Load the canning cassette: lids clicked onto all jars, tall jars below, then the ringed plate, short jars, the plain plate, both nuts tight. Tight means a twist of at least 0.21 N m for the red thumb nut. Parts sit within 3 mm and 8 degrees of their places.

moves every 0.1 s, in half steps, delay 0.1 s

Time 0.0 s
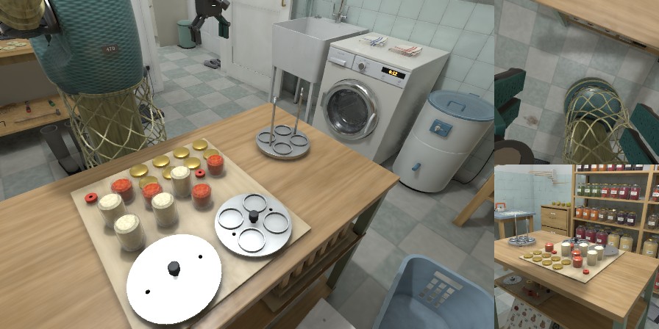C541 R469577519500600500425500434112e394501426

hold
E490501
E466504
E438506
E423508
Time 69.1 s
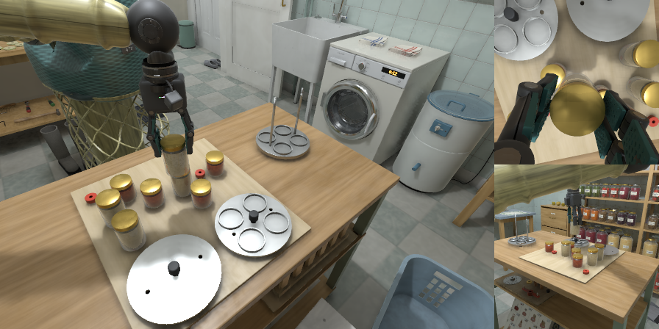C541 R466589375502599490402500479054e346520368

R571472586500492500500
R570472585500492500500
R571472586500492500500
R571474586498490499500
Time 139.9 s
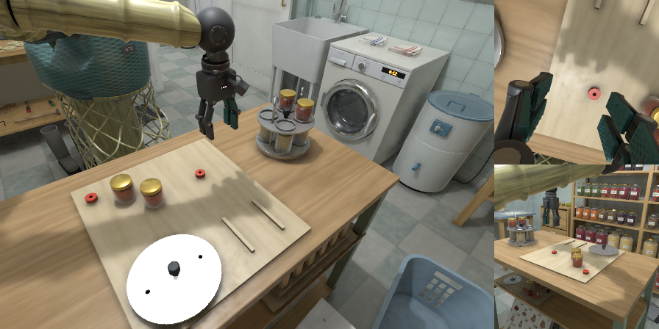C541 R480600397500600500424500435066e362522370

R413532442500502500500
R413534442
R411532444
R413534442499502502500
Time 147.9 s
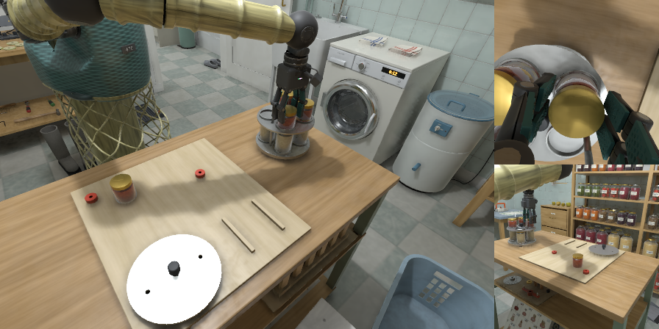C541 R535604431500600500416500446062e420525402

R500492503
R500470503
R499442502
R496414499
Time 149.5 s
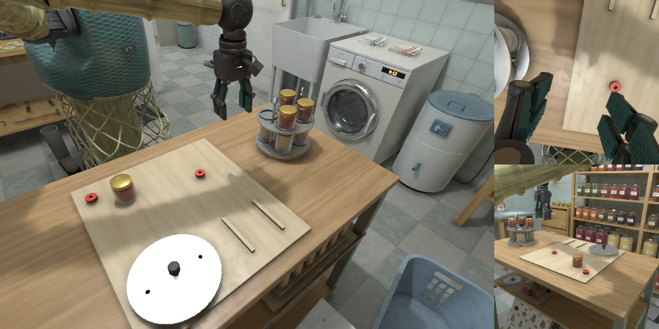C541 R489592409500600500416500445065e372516375

R407536456
R408536457
R410536455
R409534455
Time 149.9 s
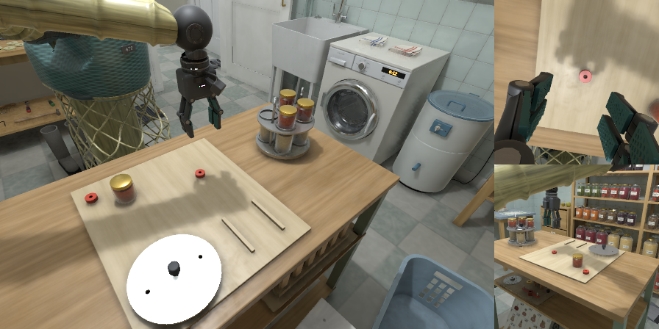C541 R468600399501600500416500445065e351521368

R408534457
R408534457
R408534457
R408536457500498503500
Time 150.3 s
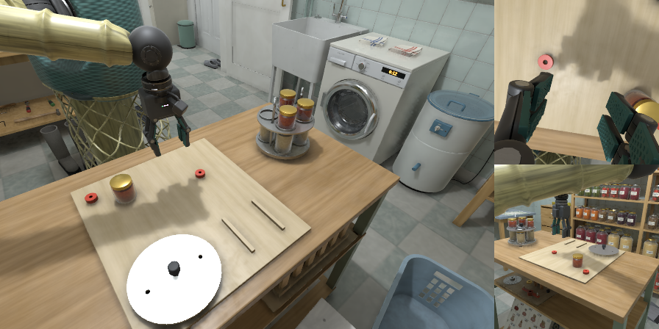C541 R448607389501600500416500445065e329527365

R408534457
R411534457
R418530460
R436524470
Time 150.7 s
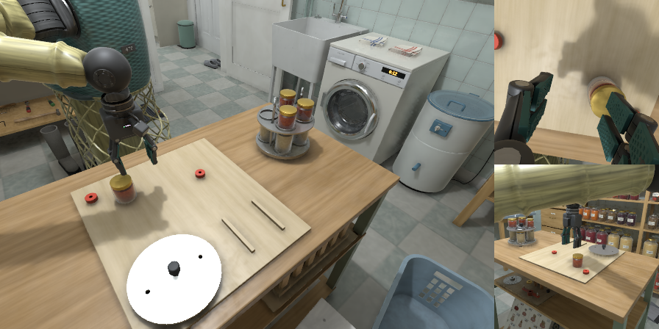C541 R428615379500600500417500445065e309535365

R460514482
R482508493
hold
hold
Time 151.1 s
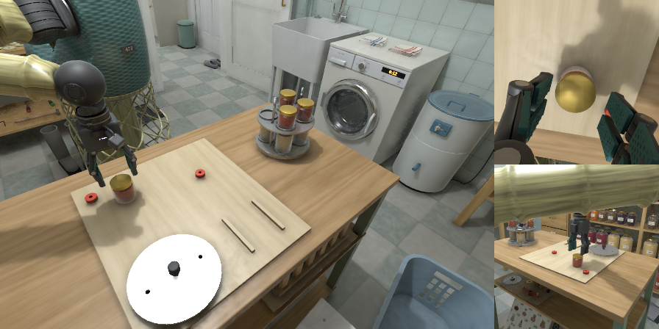C541 R420618376500600500417500444065e303538365

hold
R504512501
R506526502
R504536501
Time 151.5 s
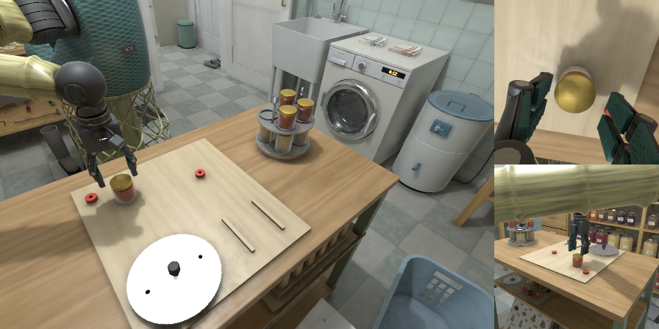C541 R421620376499600500417499445065e304538365

R503536500e501518496
R502532501e505516497
R500528503
R500516503
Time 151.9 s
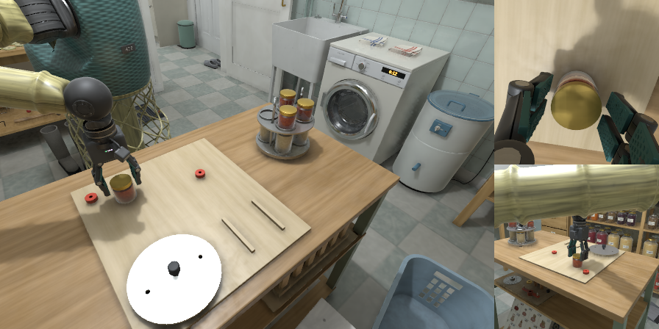C541 R421628376499600500417499445065e306541364

hold
R500498500
hold
R500498500498500499481
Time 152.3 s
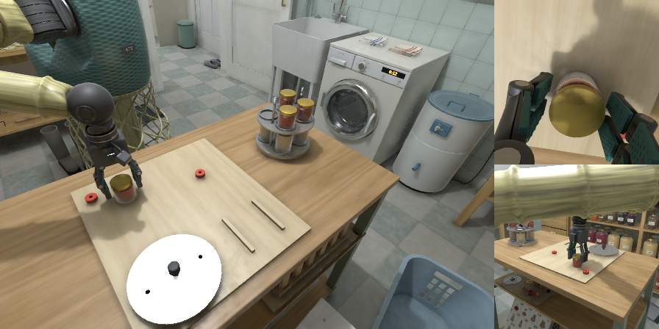C541 R421629376499600500417499445065e306541364

hold
hold
hold
R502500501
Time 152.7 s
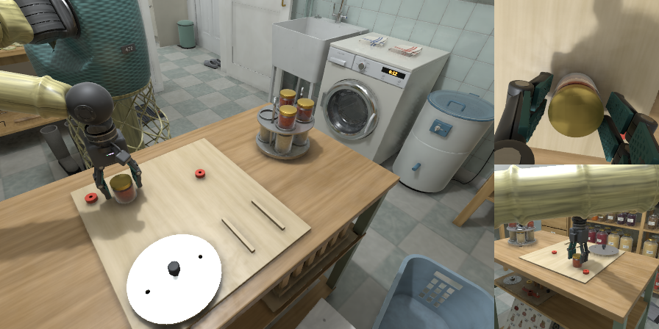C541 R421629376500600499417500445061e305541364

hold
R502496504
R509478508500500500492
R521456515500498500500
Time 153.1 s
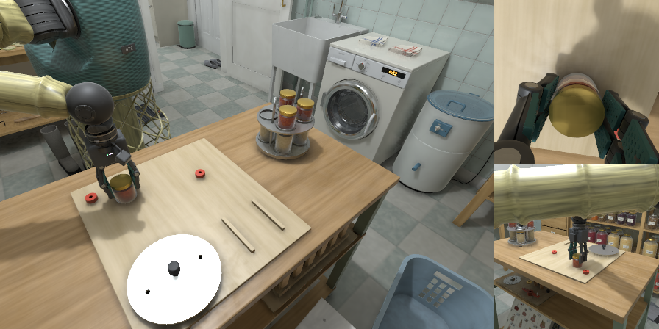C541 R421629376500600500417500445053e306540364

R544440532
R564434548500498500500
R576436556500496500500
R580444557500496500500
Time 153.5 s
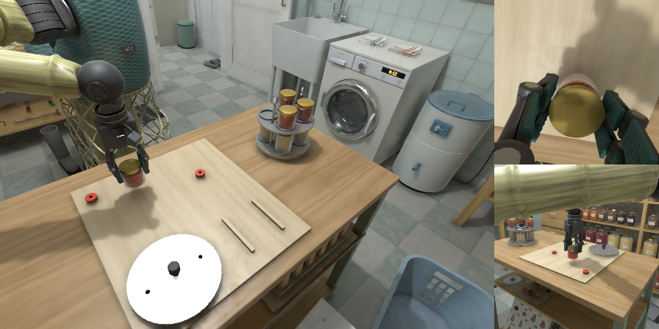C541 R432616384500600500418500443053e319532364

R580446557500496500500
R580446557e587464508
R579446558501496498500
R579448558501496498500
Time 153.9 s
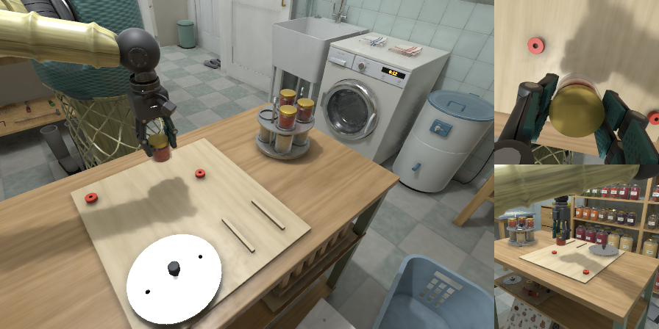C541 R450604396500600500419499441053e338523366

R579446558500496500500
R580446557500496500500
R580446557
R580446557500496497500
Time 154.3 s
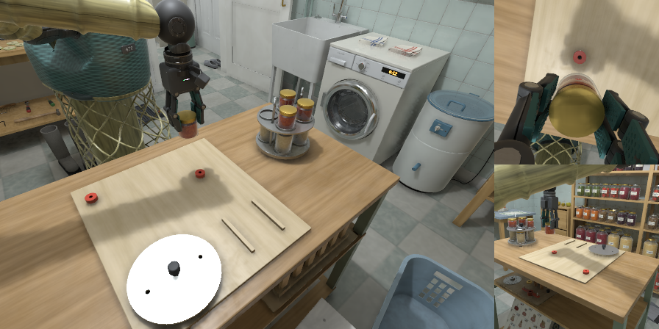C541 R467593408499600500421499439053e357514371

R579448558
R579448558500496500500
R579448558500496500500
R580446557500496500500
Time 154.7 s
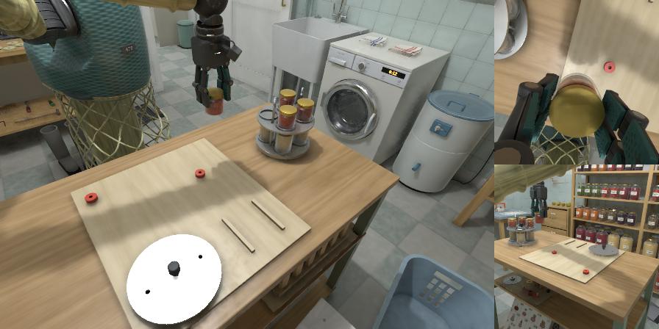C541 R485582421499600500423500436053e376507380

R580446557
R579448558500496497500
R579448558500496497500
R580452557500496500500
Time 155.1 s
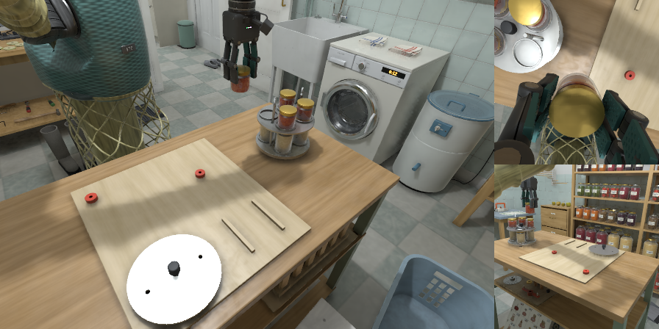C541 R502570433500600500425500434053e393502391

R582472558498496499500
R580504557
R557550540500498497500
R532586521
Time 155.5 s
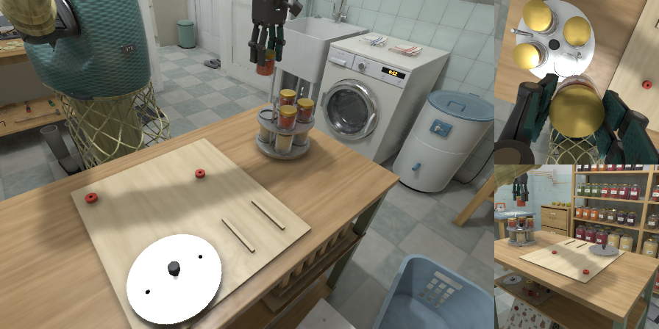C541 R520567445500600500426499433053e409504402

R509606505
R500606500
R497586500500500500500
R498560499
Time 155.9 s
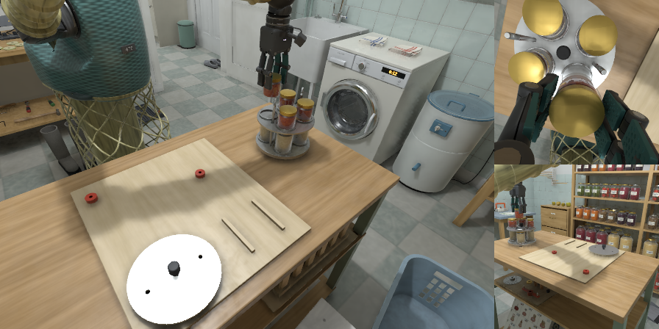C541 R522590447500600500426500432053e413514400

R498528499
R497508500
R499498502
hold
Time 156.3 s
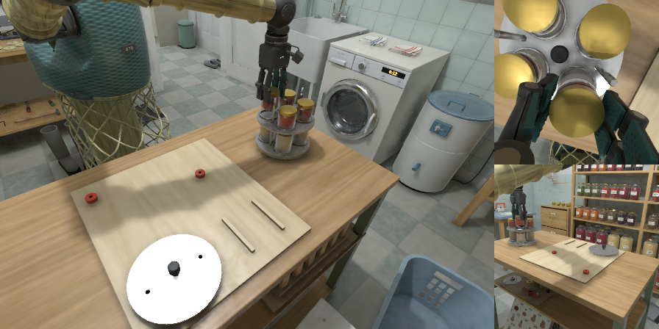C541 R522595447500600500426500432053e413515400

R502502501
R500518500
R500534500
R500536500
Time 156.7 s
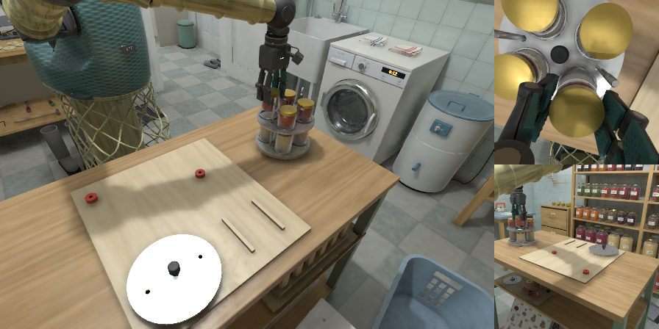C541 R522598447500600500426500432053e414517400

R500528500
R499514502
hold
hold
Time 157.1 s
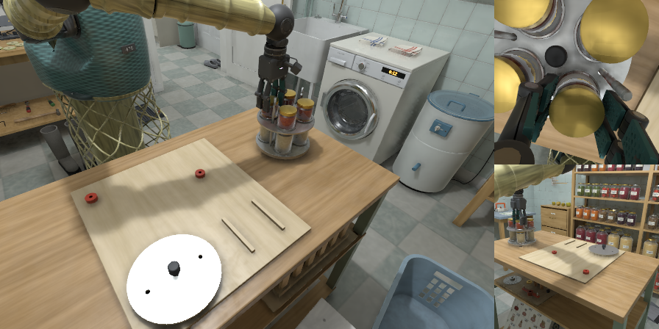C541 R522603447500600500426500432053e415519399

hold
R500500500500500500510
R500500500500500500508
hold
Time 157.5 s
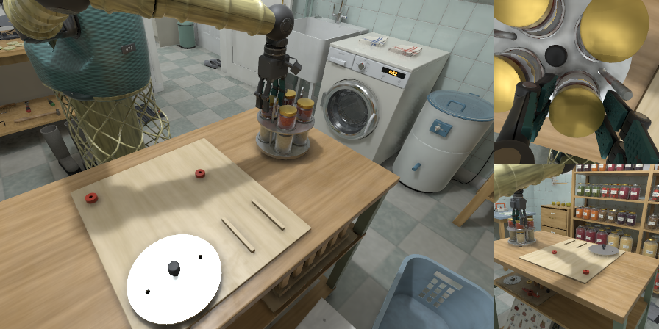C541 R522603447500600500426500432062e415519399

hold
R500488500
R500464500
R500434500
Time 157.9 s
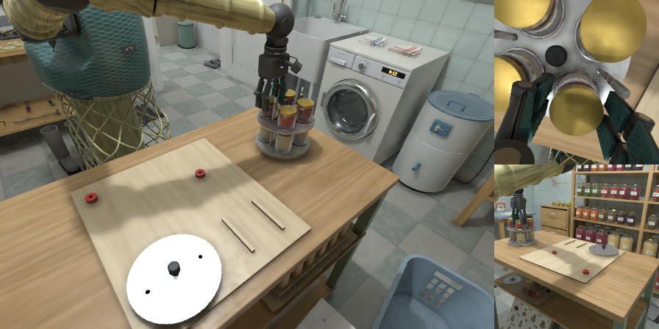C541 R522600446500600500426500432062e414518400

R497410497
R490404481500500500476
R479416456
R470448430
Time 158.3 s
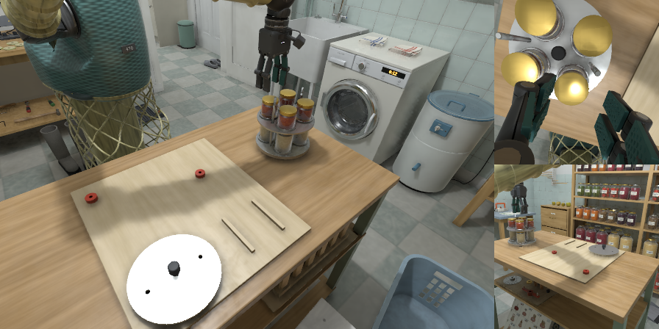C541 R520581442500600500426500432039e408510399

R462488411
R459516403500502500500
R458528404
R459532406
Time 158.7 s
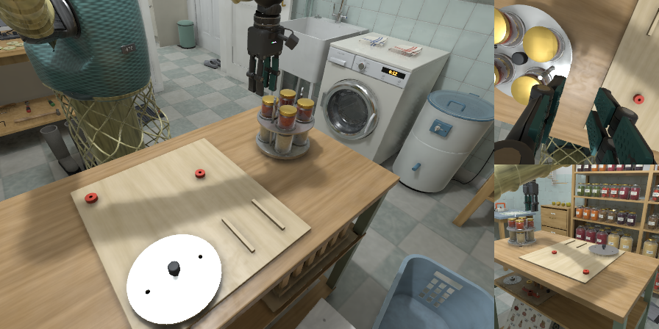C541 R511582422501600500426501433038e396512388

R459534406499502502500
R461534407
R459532406500502500500
R459532406
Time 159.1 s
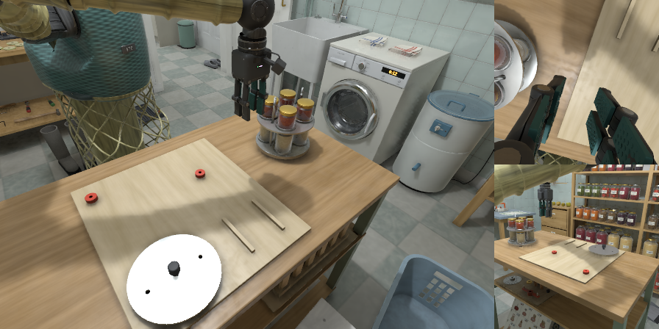C541 R502589401500600500425500434038e384517380

R459532406500502500500
R461532407
R461532407
R458532407
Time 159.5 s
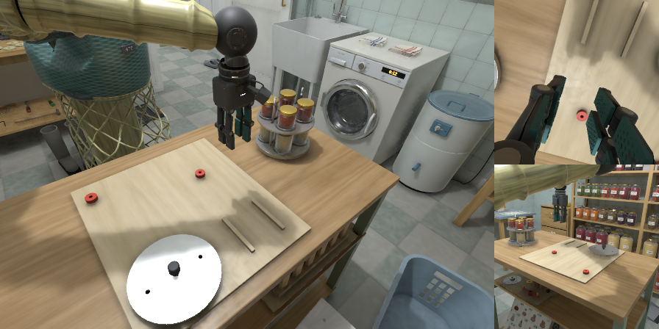C541 R493597380500600500424500435038e374522374

R458532407500502500500
R461532407
R461532407497502500500
R459532406497502500500
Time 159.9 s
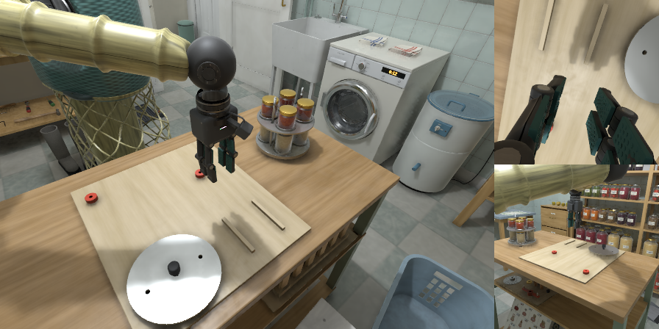C541 R484604359500600500424500435038e365528369

R459532408
R461532407500502500500
R461532407
R461532407
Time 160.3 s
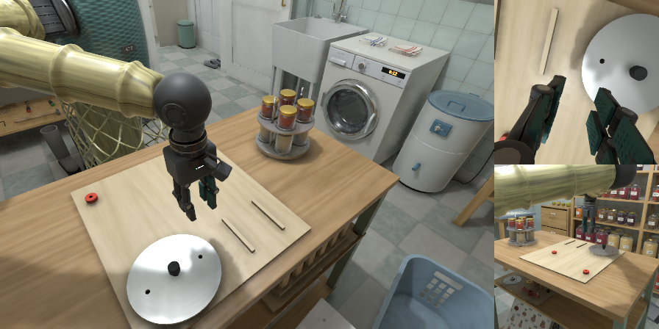C541 R475611339500600501423500436038e360533367

R461532410497502500500
R465528421
R472520440
R484510463
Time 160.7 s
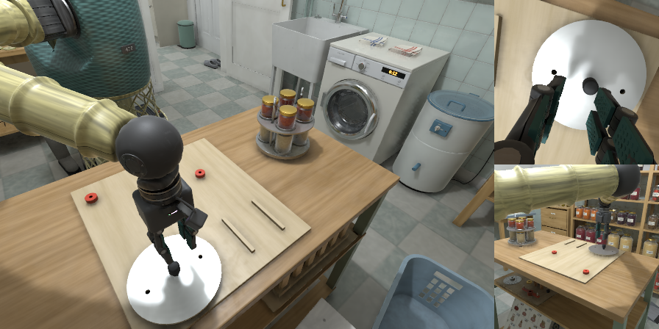C541 R467618321500600500422500437038e357538365

hold
R500500500
hold
hold
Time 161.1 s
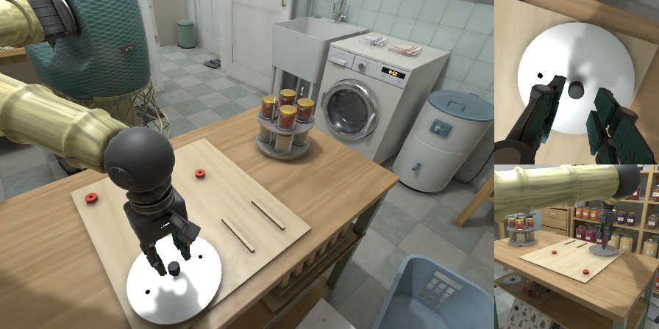C541 R466618319500600500422500437038e357538365

R500514503
R500530503500502500500
R500538503
R502538501
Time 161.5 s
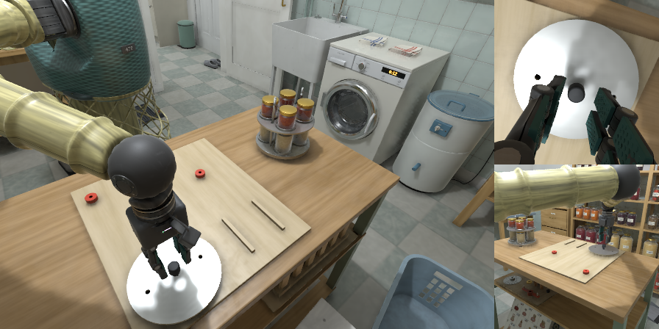C541 R466624320500600500422500438038e358541365

R500534503
R500530503
R499516502
R500504500
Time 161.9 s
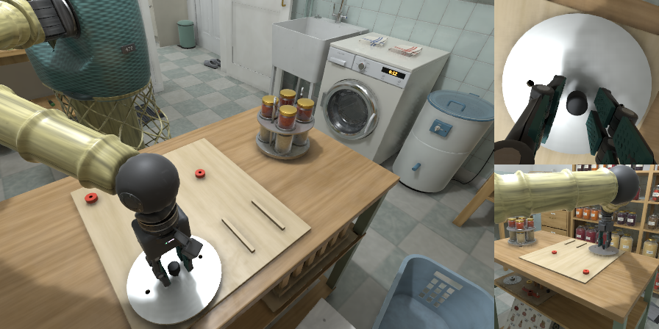C541 R466630320500600500422500438038e358543365

hold
hold
R500498503500500500476
hold
hold
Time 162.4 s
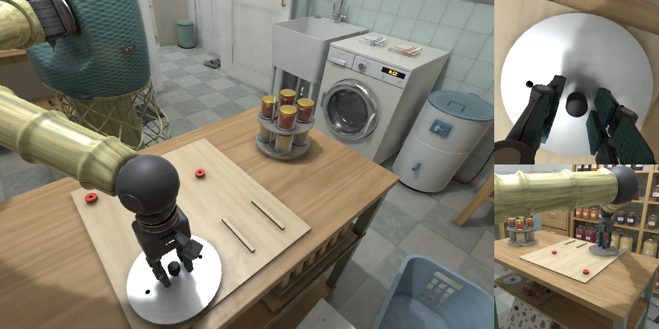C541 R466630320500600500422500438026e358543365

hold
R502494501
R502474501
R502446504
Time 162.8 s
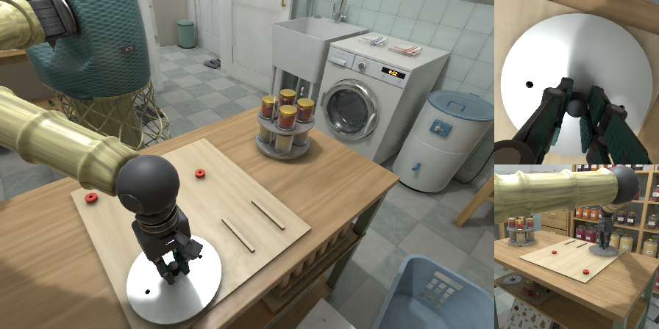C541 R466629320500600500422500438021e358543365

R509416518500500500504
R516398534
R529404556
R539424572
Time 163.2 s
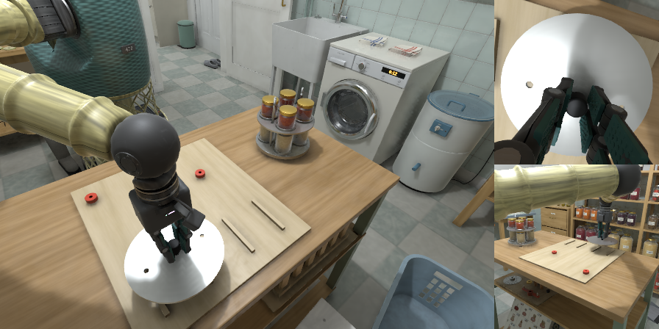C541 R470610326500600500422500438021e358534366

R547446584500500500500
R551460592
R551466598
R551466595
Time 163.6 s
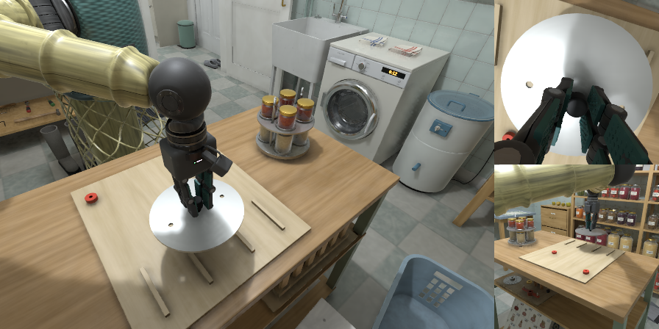C541 R481601345500600500422500438021e363528369

R552468596
R552468596500502500500
R552468596
R551468595
